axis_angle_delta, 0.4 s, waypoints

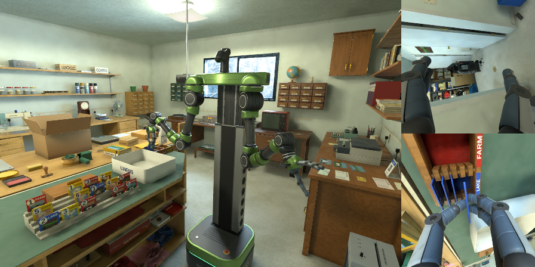R 163 -612 115, 19 25 -95, -5 97 25, 0, tips 0 -10 145, 12 6 146, -12 6 146. L 369 636 196, 55 78 -31, -18 -25 -95, 126, tips 0 75 145, 12 -74 147, -12 -74 147. Base. Camera 1336 721 587, -80 -56 -22, -58 82 1

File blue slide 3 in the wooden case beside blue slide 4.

right position: 0.0 -0.2 0.6; rotation: 0.04 0.99 0.10 8.3; thumb: 0.0 0.7 -0.3; index: 0.0 -0.8 -0.3; middle: 0.0 -0.7 -0.3
left position: 0.0 0.0 0.0; rotation: -1.00 0.02 0.01 0.1
